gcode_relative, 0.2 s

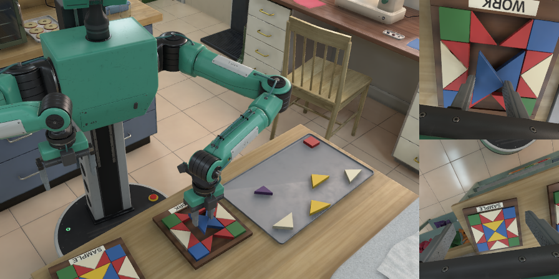R 443 -235 1041, 0 0 -100, 0 100 0, 110. L 578 94 841, 0 0 -100, -7 100 0, 44. Base. Camera 1350 -375 1853, -67 41 -62, 50 86 4

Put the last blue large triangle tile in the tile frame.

T1 G91 G1 X0.1 Y-0.4 Z-0.1
T2 G91 G1 X-1.3 Y-11.0 Z-6.8 A0.0 B0.0 C2.0 S37.7
